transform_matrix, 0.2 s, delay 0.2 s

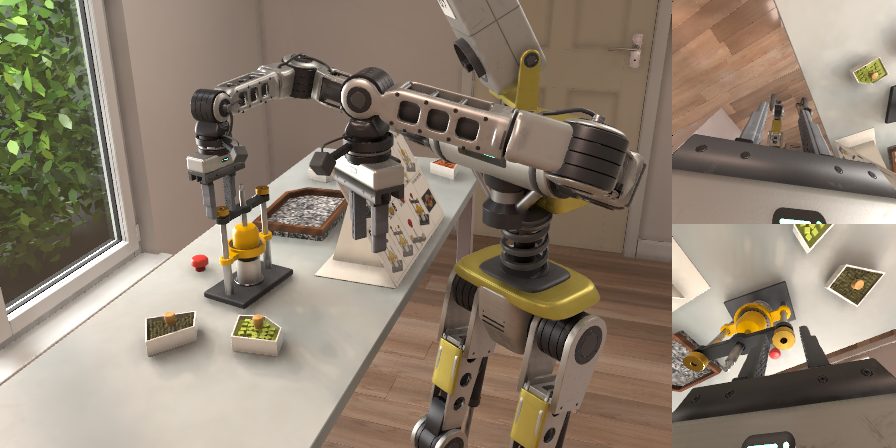R 462 -362 1089, 0 0 -100, 94 33 0, 43. L 459 119 1197, 0 0 -100, -10 -99 0, 43. Base. Camera 1037 876 1633, -52 -76 -40, -82 58 -3
right matrix: -0.331 0.943 0.002 0.462 0.943 0.331 0.002 -0.362 0.001 0.002 -1.000 1.089; gripper: 0.043
left matrix: 0.995 -0.104 0.000 0.459 -0.104 -0.995 -0.003 0.119 0.000 0.003 -1.000 1.197; gripper: 0.043
base: 0.000 0.000 0.000

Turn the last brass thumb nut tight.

right matrix: -0.945 0.327 0.004 0.462 0.327 0.945 -0.002 -0.362 -0.005 -0.001 -1.000 1.089
left matrix: 0.995 -0.102 0.000 0.459 -0.102 -0.995 -0.004 0.119 0.001 0.004 -1.000 1.197
